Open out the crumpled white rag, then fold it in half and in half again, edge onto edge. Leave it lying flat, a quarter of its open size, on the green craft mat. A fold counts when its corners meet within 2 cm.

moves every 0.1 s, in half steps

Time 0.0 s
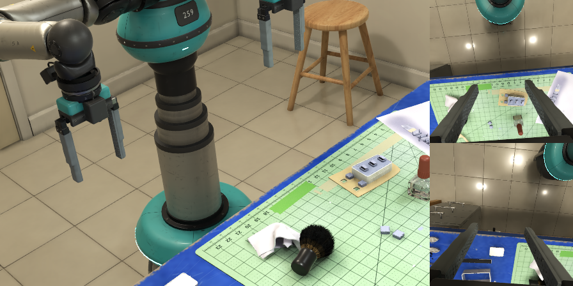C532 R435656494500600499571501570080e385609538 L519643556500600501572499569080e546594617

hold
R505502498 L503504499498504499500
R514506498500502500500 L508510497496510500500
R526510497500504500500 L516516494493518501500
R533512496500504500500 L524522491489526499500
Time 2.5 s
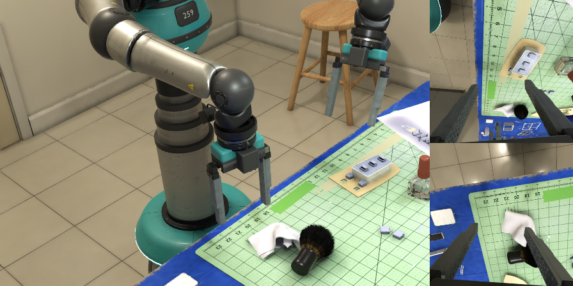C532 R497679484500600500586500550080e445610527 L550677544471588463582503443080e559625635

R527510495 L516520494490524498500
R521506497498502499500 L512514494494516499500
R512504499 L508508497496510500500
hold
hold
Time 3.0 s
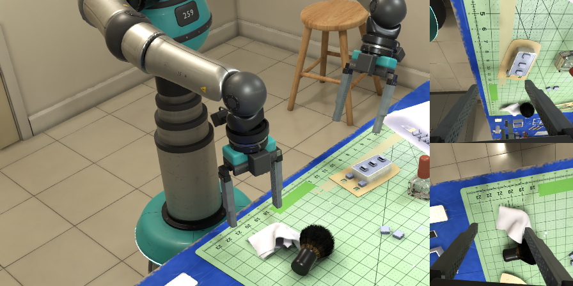C532 R501680484500600500587500549080e451612529 L552679544467586462575500434080e558628633

hold
hold
R501516498498504499480
R501534498496506498460
R503550499495508497460
R504554502495510497460
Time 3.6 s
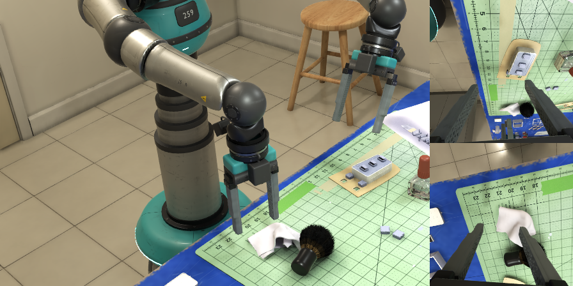C532 R501687483501600498589500546057e450615529 L552679544467586462576500435080e558628633

R502550501496508498465
R502540501e503514504
R500532500498500499500e504512502
R500526500e504510502
R500516500
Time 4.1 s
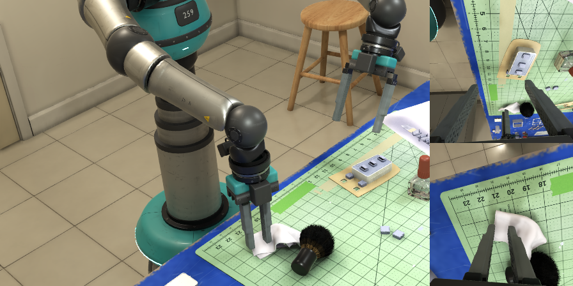C532 R501697483502600495591500542022e451619529 L552679544467586462576500435080e558628633

R500506500
hold
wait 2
R500502500
R500504500
R500508500
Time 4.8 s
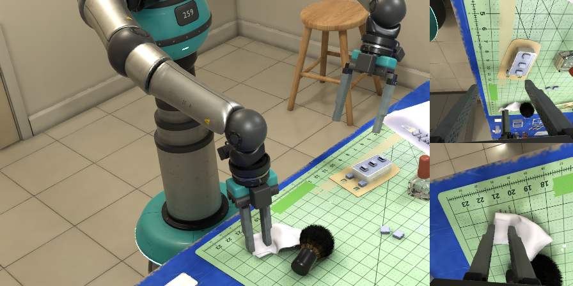C532 R501698483502600495591500542022e451620529 L552679544467586462576500435080e558628633

R500510500
R500510500500500500490
R500510500500500500490
hold
hold
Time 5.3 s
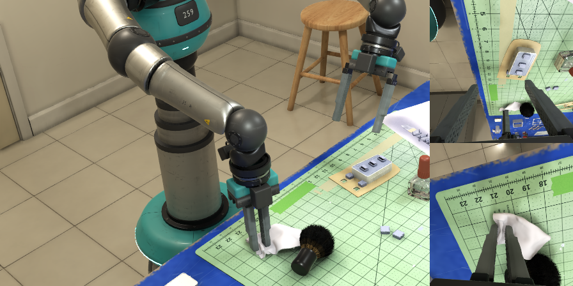C532 R502699484503600495591499543012e451620529 L552679544467586462576500435080e558628633

R496510498501500503496
hold
R496510500499500502500
hold
R496510500499500502495
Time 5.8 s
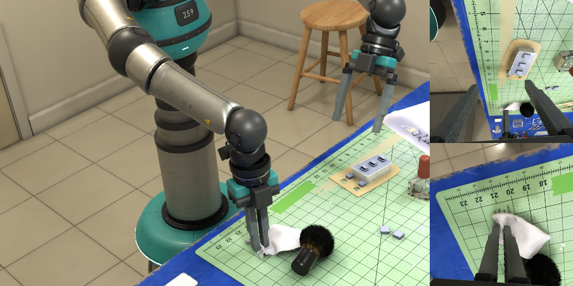C532 R502699484503600495591499542007e451620529 L552679544467586462576500435080e558628633

hold
hold
hold
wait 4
R494490504503500504500
R494466508506500505500
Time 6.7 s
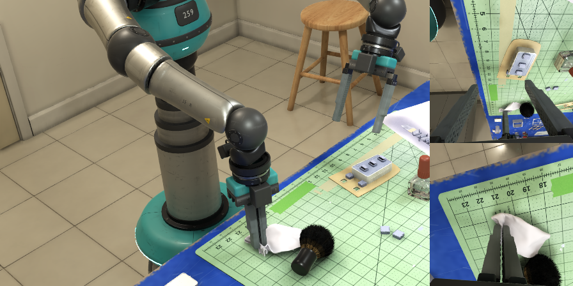C532 R501697484502600496591500542003e451620529 L552679543467586462576500435080e558628633

R498448513507498503500
R503444517505494503500
R511450519504482502500
R519454520502472501500
R525458521502466501500
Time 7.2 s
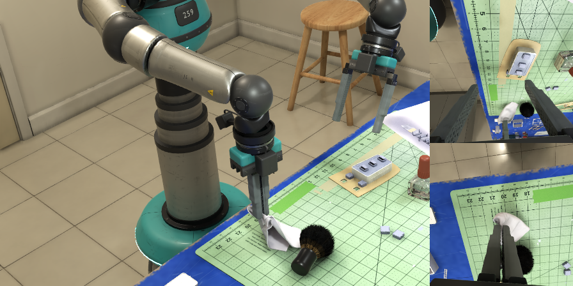C532 R504683489500600500583500556003e450613529 L552679544467586462576500435080e558628633

R525460521502462501500
R525460521500462500500
R525460521500464500500
R526462524500464500500e514476509
R529464527501464498500e516474508
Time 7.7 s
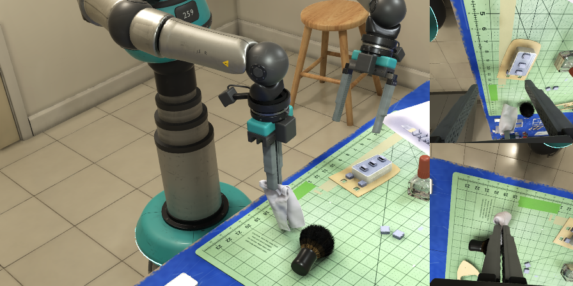C532 R511672495500600500559500581003e453607530 L552679544467586462576500435080e558628633

R537476538501476498500
R549488550503488499500
R558496561503494499500
R559502566502498496500
R561504567502500496500
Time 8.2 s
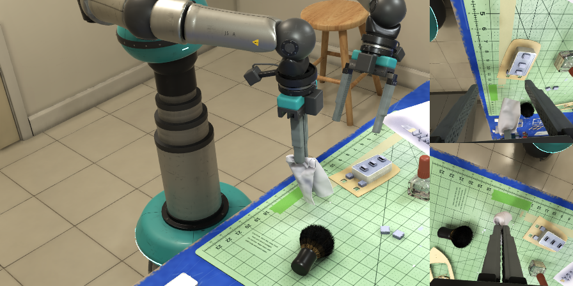C532 R525670510502600501551498586003e460605534 L552679544467586462576500435080e558628633

R559504566504500497500
R550506557504500495500e533498518
R535510539505500494500
R506518510510500487500
R481530484517500484500
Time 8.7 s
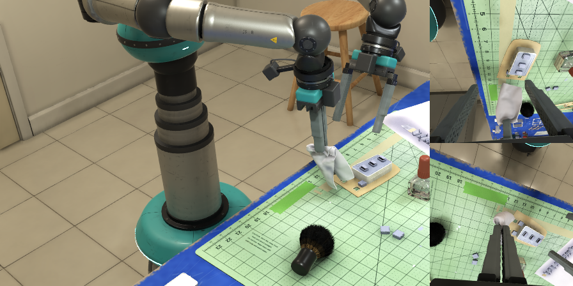C532 R533673520508599508551489586003e465606537 L552679544467586462576500435080e558628633

R466534468518500480500
R464538468517500484500
R465540466514500485500
R465542466513500486500
R466544468512500488500
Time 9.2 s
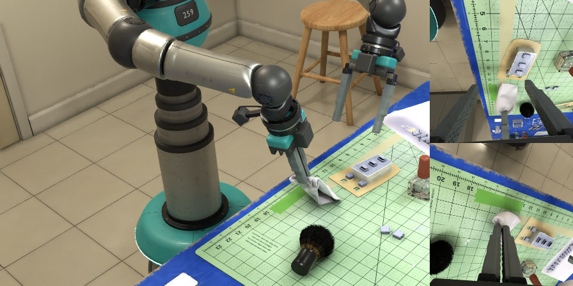C532 R524684511523595522548469582002e452615529 L552679544467586462576500435080e558628633

R471544473509500491500
R473544474506500492500
R474542476506500492500
R478540481508500493500
R485532486
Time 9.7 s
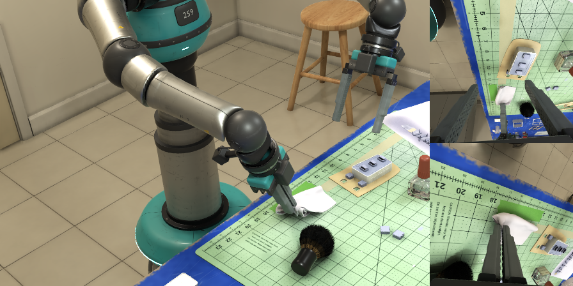C532 R517694505529591529545460580002e448625529 L552679544467586462576500435080e558628633

R493518492501500498500
hold
hold
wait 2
R500498500502500501510
R498494499
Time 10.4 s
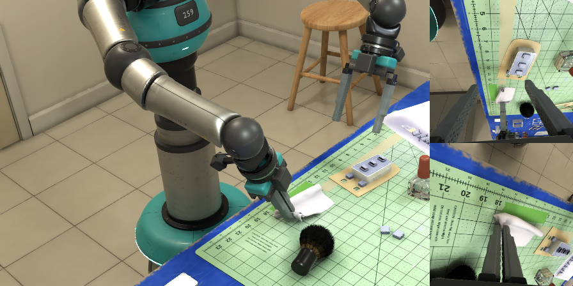C532 R516697504530591529545459580007e448627529 L552679544467586462576500435080e558628633

R494478495
R488462488498500499506
R492462489493494506500e496468498
R498472495486488511507e511464501
R504480500479484517500
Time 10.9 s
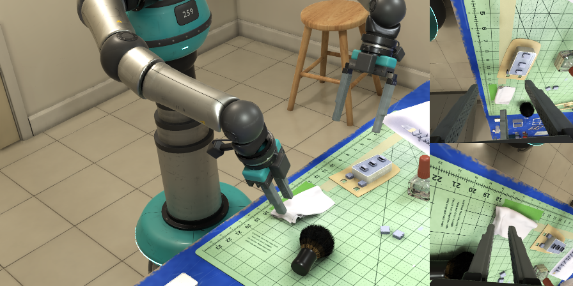C532 R515689502525593526543465584026e448620528 L552679544467586462576500435080e558627633

R505486503477482520508
R508486502475482519500
R508486502475482519507
R507486499475480519500
R511488501478478518500
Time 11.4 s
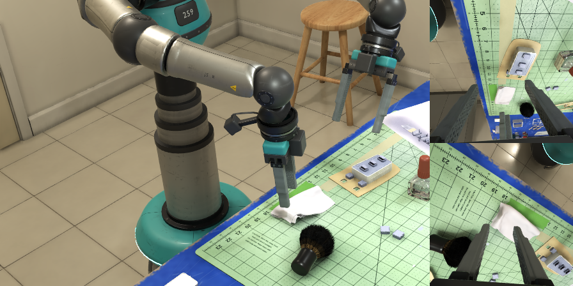C532 R517685502505600506531493595040e455614531 L552679544467586462576500435080e558628633

R512494503486472511500
R514496502495466502505
R516498503498464499500
R518498504498464499500
R519498502498464499500
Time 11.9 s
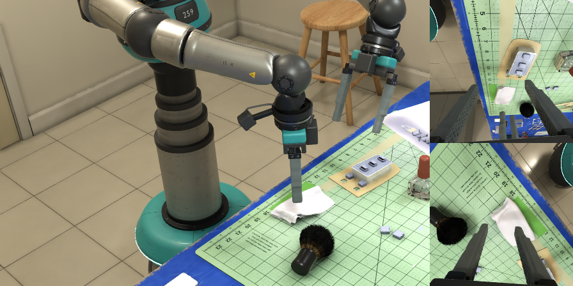C532 R521684503501600499501501600045e460613533 L552679544467586462576500435080e558628633

R517500501498464499505
R516500503498462499500
R516498503498462499503
R516498503498464499500
R518498504498464499503
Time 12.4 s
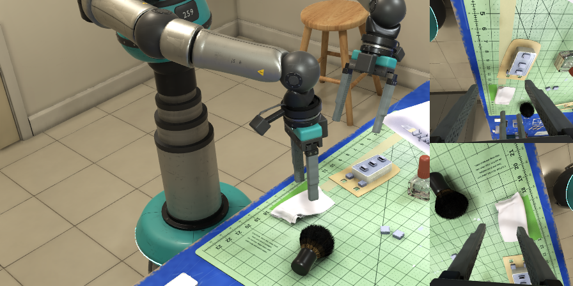C532 R525684504502600498467503594053e464615535 L552679544467586462576500435080e558628633

R519498502498464499500e518498513
R517498501498464499500
R517498501498464499500
R516498503498466499503
R513500502498472499500
